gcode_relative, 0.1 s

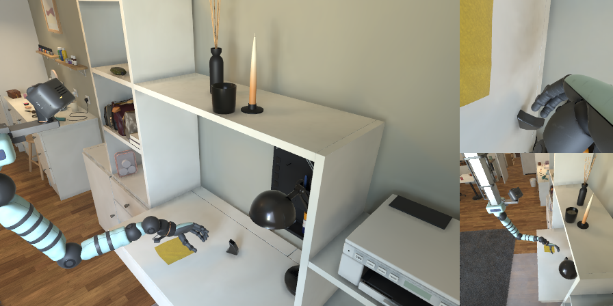R 601 -280 75, 28 -77 -57, 94 35 0, 61, tips 15 9 124, 24 85 126, 5 85 125, -14 86 122, -36 86 110. Base. Camera -12 -1134 1056, 61 65 -45, 73 -68 0

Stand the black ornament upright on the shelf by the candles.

G91 G1 X-0.2 Y0.1 Z-9.4 A0.0 B0.0 C0.0 S61.3
